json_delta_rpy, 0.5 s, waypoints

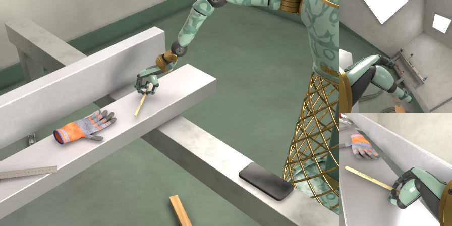R 434 -495 70, 38 17 -91, 49 -87 5, 0, tips 15 29 91, 17 44 92, 5 37 57. L 383 337 249, 92 -35 16, -36 -93 5, 81, tips 13 10 103, 18 -89 104, 3 -89 105. Camera 1228 605 1016, -50 -62 -60, -75 66 -5

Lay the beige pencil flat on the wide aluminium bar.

{"right": {"position": {"x": -0.1, "y": 0.1, "z": -2.9}, "rotation": {"roll": -0.2, "pitch": -0.1, "yaw": 0.0}, "thumb": {"thumb_x": 0.2, "thumb_y": 3.0, "thumb_z": -1.2}, "index": {"index_x": 0.3, "index_y": -2.8, "index_z": -1.5}, "middle": {"middle_x": -0.1, "middle_y": 0.0, "middle_z": 0.8}}, "left": {"position": {"x": 0.1, "y": 0.3, "z": -0.2}, "rotation": {"roll": -0.1, "pitch": 0.0, "yaw": 0.0}}}
